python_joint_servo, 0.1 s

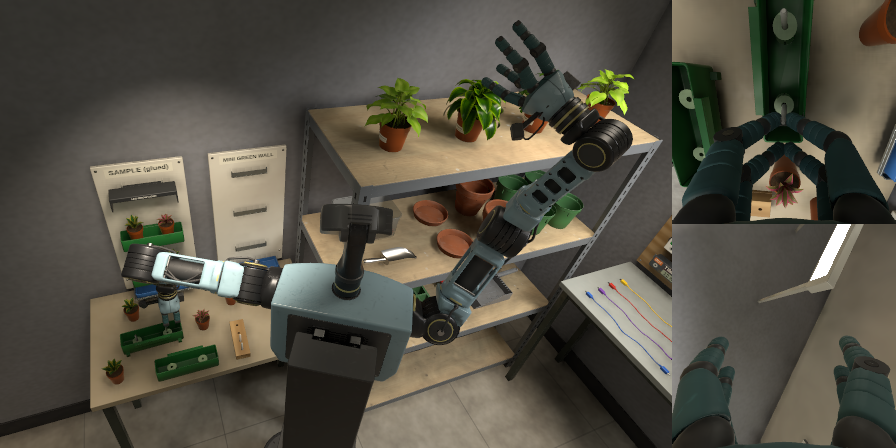R joints 158 19 -8 46 71 -91 -23, 168 -192 1157, 53 78 32, -65 13 75, 112, tips 19 -66 131, 19 66 131, -19 66 131, -19 -66 131. L joints 41 98 -96 92 -87 37 26, 222 580 86, -5 4 -100, 84 55 -2, 1, tips 19 8 131, 19 -9 131, -19 -5 130, -19 6 130. Torso joints 839. Base. Camera -650 2 1421, 75 5 -66, 16 -98 11
right.servo_j([2.750, 0.324, -0.143, 0.804, 1.237, -1.581, -0.399])
right.gripper.move(0.112)
right.move_thumb(0.019, -0.066, 0.131)
right.move_index(0.019, 0.066, 0.131)
right.move_middle(-0.019, 0.066, 0.131)
right.move_ring(-0.019, -0.066, 0.131)
left.servo_j([0.714, 1.710, -1.677, 1.606, -1.514, 0.654, 0.459])
left.gripper.move(0.001)
left.move_thumb(0.019, 0.008, 0.131)
left.move_index(0.019, -0.009, 0.131)
left.move_middle(-0.019, -0.005, 0.130)
left.move_ring(-0.019, 0.006, 0.130)
torso.move(0.839)
base.move(0.000, 0.000, 0.000)

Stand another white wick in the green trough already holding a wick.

right.servo_j([2.749, 0.325, -0.143, 0.805, 1.237, -1.581, -0.399])
left.servo_j([0.695, 1.655, -1.695, 1.556, -1.518, 0.616, 0.470])
left.gripper.move(0.000)
left.move_thumb(0.019, -0.001, 0.127)
left.move_index(0.019, 0.004, 0.125)
left.move_middle(-0.019, 0.006, 0.125)
left.move_ring(-0.019, -0.004, 0.125)
